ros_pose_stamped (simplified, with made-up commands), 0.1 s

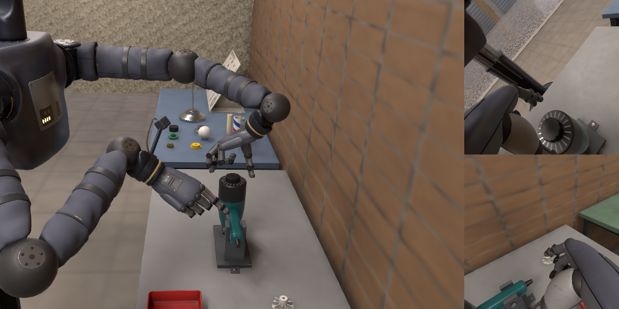R 510 -73 220, 44 55 -71, 78 -62 0, 72, tips 15 -12 123, 15 106 124, 6 44 74, -10 40 66, -22 39 60. L 554 128 212, 0 0 -100, 98 -19 0, 94, tips 15 8 124, 23 -101 126, 6 -102 126, -10 -40 66, -21 -39 60. Camera 612 -1001 735, -5 92 -39, 100 8 5
right_pose: {position: {x: 0.5101, y: -0.0729, z: 0.2200}, orientation: {x: -0.832, y: -0.402, z: -0.345, w: 0.165}}
right_gripper: {position: 0.0719}
right_thumb: {thumb_x: 0.0151, thumb_y: -0.0123, thumb_z: 0.1230}
right_index: {index_x: 0.0153, index_y: 0.1056, index_z: 0.1238}
right_middle: {middle_x: 0.0060, middle_y: 0.0437, middle_z: 0.0745}
right_ring: {ring_x: -0.0097, ring_y: 0.0403, ring_z: 0.0663}
right_little: {little_x: -0.0217, little_y: 0.0391, little_z: 0.0600}
left_pose: {position: {x: 0.5538, y: 0.1279, z: 0.2117}, orientation: {x: -0.772, y: -0.635, z: 0.001, w: 0.000}}
left_gripper: {position: 0.0941}
left_thumb: {thumb_x: 0.0151, thumb_y: 0.0078, thumb_z: 0.1244}
left_index: {index_x: 0.0232, index_y: -0.1011, index_z: 0.1257}
left_middle: {middle_x: 0.0058, middle_y: -0.1015, middle_z: 0.1255}
left_ring: {ring_x: -0.0097, ring_y: -0.0401, ring_z: 0.0659}
left_little: {little_x: -0.0209, little_y: -0.0391, little_z: 0.0599}

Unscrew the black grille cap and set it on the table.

right_pose: {position: {x: 0.5106, y: -0.0726, z: 0.2199}, orientation: {x: -0.832, y: -0.402, z: -0.345, w: 0.165}}
right_gripper: {position: 0.0716}
right_thumb: {thumb_x: 0.0149, thumb_y: -0.0120, thumb_z: 0.1231}
right_index: {index_x: 0.0156, index_y: 0.1057, index_z: 0.1242}
right_middle: {middle_x: 0.0060, middle_y: 0.0439, middle_z: 0.0746}
right_ring: {ring_x: -0.0097, ring_y: 0.0405, ring_z: 0.0665}
right_little: {little_x: -0.0213, little_y: 0.0397, little_z: 0.0608}
left_pose: {position: {x: 0.5562, y: 0.1273, z: 0.1861}, orientation: {x: -0.772, y: -0.636, z: 0.000, w: -0.001}}
left_gripper: {position: 0.0946}
left_thumb: {thumb_x: 0.0151, thumb_y: 0.0079, thumb_z: 0.1244}
left_index: {index_x: 0.0232, index_y: -0.1013, index_z: 0.1257}
left_middle: {middle_x: 0.0058, middle_y: -0.1014, middle_z: 0.1256}
left_ring: {ring_x: -0.0098, ring_y: -0.0407, ring_z: 0.0664}
left_little: {little_x: -0.0211, little_y: -0.0391, little_z: 0.0595}
